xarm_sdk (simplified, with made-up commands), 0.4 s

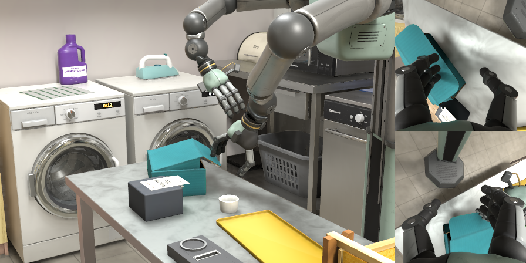R 385 -103 202, -46 31 -83, -4 93 37, 79, tips 0 -49 145, 23 48 147, 0 48 146, -23 48 146. L 416 51 84, 33 -41 -85, -60 60 -53, 79, tips 0 49 145, 23 -48 146, 0 -47 146, -23 -48 147. Base. Camera 645 1621 584, -8 -97 -25, -100 9 -1
right.set_servo_cartesian([385.3, -103.0, 202.0, 155.7, -24.3, -166.8])
right.set_gripper_position(535)
right.move_thumb(0.0, -49.3, 144.7)
right.move_index(23.0, 47.9, 146.7)
right.move_middle(0.0, 47.7, 146.5)
right.move_ring(-23.0, 47.8, 146.5)
left.set_servo_cartesian([416.1, 51.1, 84.4, -148.2, -2.8, -137.0])
left.set_gripper_position(532)
left.move_thumb(0.0, 49.3, 145.4)
left.move_index(23.0, -48.2, 146.2)
left.move_middle(0.0, -47.3, 146.2)
left.move_ring(-23.0, -48.3, 146.6)
base.move(0.0, 0.0, 0.0)

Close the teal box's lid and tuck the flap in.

right.set_servo_cartesian([385.5, -105.6, 205.0, 156.0, -25.8, -166.3])
right.set_gripper_position(537)
right.move_thumb(0.0, -48.8, 144.6)
right.move_index(23.0, 48.3, 146.7)
right.move_middle(0.0, 47.5, 146.4)
right.move_ring(-23.0, 47.5, 146.4)
left.set_servo_cartesian([422.4, 52.6, 120.6, -148.3, -2.9, -136.5])
left.move_thumb(0.0, 49.6, 145.3)
left.move_index(23.0, -48.5, 146.2)
left.move_middle(0.0, -47.2, 146.0)
left.move_ring(-23.0, -47.8, 146.6)
base.move(0.1, -0.1, 0.0)
